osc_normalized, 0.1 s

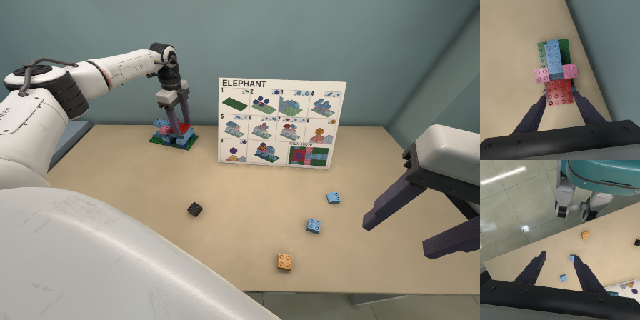R 350 -120 233, 0 0 -100, 0 100 0, 70. L 530 534 80, 0 2 -100, 97 24 0, 70. Base. Head 30 47. Camera 139 40 503, 60 34 -73, 50 -87 0

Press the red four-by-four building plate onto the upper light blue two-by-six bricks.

[0.000, 0.000, 0.000, 0.000, 0.000, 0.000, -0.10, 0.000, 0.000, 0.000, 0.000, 0.000, 0.000, -0.14, 0.000, 0.000, 0.000, 0.000, 0.000]
